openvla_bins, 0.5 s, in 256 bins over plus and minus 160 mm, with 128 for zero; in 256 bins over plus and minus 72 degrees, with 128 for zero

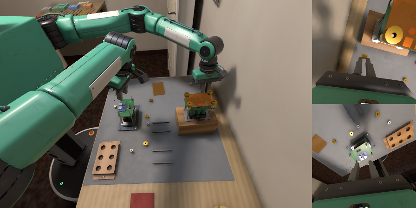R -134 -40 588, -15 59 80, -38 71 -60, 29. L 220 -46 675, 9 77 63, -99 15 -5, 12. Base. Camera 592, -7 -66 -75

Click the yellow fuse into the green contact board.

178 133 86 150 142 180 67 59 106 72 105 129 123 0 128 128 128
